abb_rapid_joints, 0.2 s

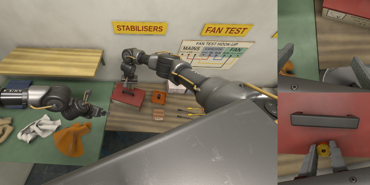R joints 65 9 -76 46 -79 -24 146, 600 -149 111, 0 0 -100, 41 91 0, 23. L joints 86 23 -119 119 -46 -36 -46, 458 91 189, 32 -28 -91, -65 -76 0, 110. Torso joints 909. Base. Head -22 56. Camera 116 -26 792, 51 -20 -83, -37 -93 0
T_ROB_R: MoveAbsJ [65.3,8.9,-76.1,46.5,-79.0,-24.2,146.3], vmax, fine, tool0;
T_ROB_R: g_MoveTo 22.6;
T_ROB_L: MoveAbsJ [85.8,22.7,-119.0,118.9,-45.6,-36.5,-45.9], vmax, fine, tool0;
T_ROB_L: g_MoveTo 109.6;
Set_torso [908.6];
Set_base [0.0,0.0,0.0];
Set_head [-21.5,56.5];

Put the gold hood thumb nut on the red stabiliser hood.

T_ROB_R: MoveAbsJ [65.3,8.7,-76.1,45.9,-79.1,-23.7,146.0], vmax, fine, tool0;
T_ROB_R: g_MoveTo 37.6;
T_ROB_L: MoveAbsJ [85.9,22.7,-119.0,119.0,-45.6,-36.5,-45.9], vmax, fine, tool0;
